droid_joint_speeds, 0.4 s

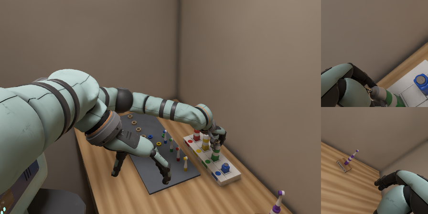R joints 135 39 -89 121 -116 93 -98, 341 34 1205, 0 0 -100, 100 0 0, 81, tips 13 -10 103, 18 89 104, 3 90 105. L joints 35 57 -30 77 54 -80 85, 553 480 899, -1 1 -100, -76 -65 0, 11, tips 13 -24 104, 13 -57 105, 5 -37 59. Torso joints 314. Base. Camera 423 -310 1586, -10 84 -54, 99 10 -2

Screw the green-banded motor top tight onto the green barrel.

[0.00, 0.00, 0.00, 0.00, 0.00, 0.00, 0.00, 0.00, 0.000, 0.000, 0.000, 0.000, 0.000, 0.000, 0.000, 0.000, 0.000, -0.02, 0.17, 0.05, -0.45, 1.50, 0.92, -3.32, 1.00, -0.001, -0.003, -0.001, 0.000, 0.000, 0.000, 0.000, 0.000, -0.004, -0.001, 0.000, 0.000, 0.000]
